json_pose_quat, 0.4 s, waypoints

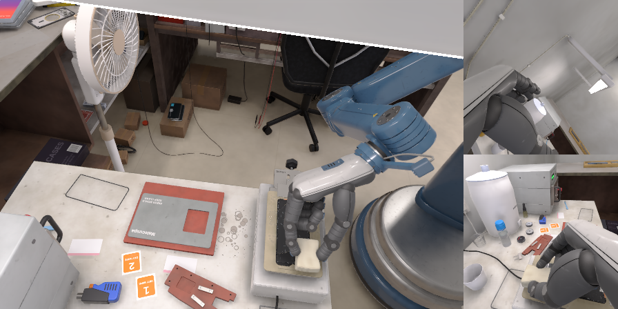R 767 -402 142, 55 28 -79, 45 -89 0, 14, tips 21 42 177, 21 93 179, 9 61 103, -14 57 92, -30 55 83. L 789 -7 465, -5 -100 -2, -100 5 -5, 136, tips 21 15 175, 30 -148 177, 6 -149 178, -18 -150 173, -40 -147 146. Camera 1090 -385 727, -55 -36 -76, -59 81 5
{"right": {"position": [0.767, -0.402, 0.142], "rotation": [0.075, -0.920, -0.219, -0.315], "gripper": 0.014, "thumb": [0.021, 0.042, 0.177], "index": [0.021, 0.093, 0.179], "middle": [0.009, 0.061, 0.103], "ring": [-0.014, 0.057, 0.092], "little": [-0.030, 0.055, 0.083]}, "left": {"position": [0.789, -0.007, 0.465], "rotation": [0.495, 0.480, -0.529, 0.494], "gripper": 0.136, "thumb": [0.021, 0.015, 0.175], "index": [0.030, -0.148, 0.177], "middle": [0.006, -0.149, 0.178], "ring": [-0.018, -0.150, 0.173], "little": [-0.040, -0.147, 0.146]}}

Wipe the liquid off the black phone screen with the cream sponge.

{"right": {"position": [0.719, -0.461, 0.150], "rotation": [0.075, -0.920, -0.219, -0.316], "gripper": 0.010, "thumb": [0.021, 0.044, 0.177], "index": [0.021, 0.090, 0.178], "middle": [0.009, 0.062, 0.103], "ring": [-0.014, 0.058, 0.091], "little": [-0.030, 0.056, 0.082]}, "left": {"rotation": [0.495, 0.480, -0.529, 0.495]}}
